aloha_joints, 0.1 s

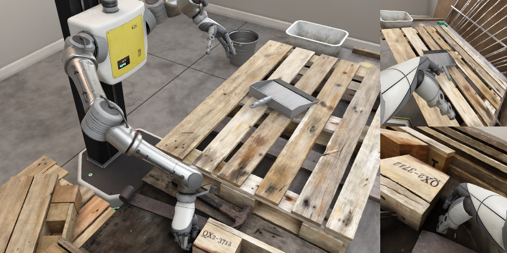R joints 74 52 -102 63 -120 63 -49, 729 -432 3, 24 4 -97, 16 -99 0, 10, tips 17 32 122, 18 69 123, 7 47 80, -11 44 71. L joints 91 67 -55 137 -106 101 -7, 492 142 393, 54 -53 -65, -42 -84 34, 104, tips 9 10 133, 25 -112 135, 7 -113 135, -11 -113 131. Torso joints 559. Camera 1107 -1015 1095, -42 64 -64, 84 55 0
[1.584, 1.176, -0.956, 2.394, -1.856, 1.759, -0.125, 1.00, 0.009, 0.010, 0.133, 0.025, -0.112, 0.135, 0.007, -0.113, 0.135, -0.011, -0.113, 0.131, 1.300, 0.902, -1.785, 1.096, -2.093, 1.094, -0.858, 0.10, 0.017, 0.032, 0.122, 0.018, 0.069, 0.123, 0.007, 0.047, 0.080, -0.011, 0.044, 0.071, 0.559]

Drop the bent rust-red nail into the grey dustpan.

[1.584, 1.175, -0.956, 2.392, -1.856, 1.759, -0.127, 1.00, 0.009, 0.010, 0.133, 0.025, -0.112, 0.135, 0.007, -0.113, 0.135, -0.011, -0.113, 0.131, 1.297, 0.900, -1.785, 1.094, -2.093, 1.091, -0.858, 0.04, 0.018, 0.036, 0.123, 0.019, 0.066, 0.124, 0.007, 0.047, 0.080, -0.011, 0.044, 0.071, 0.558]
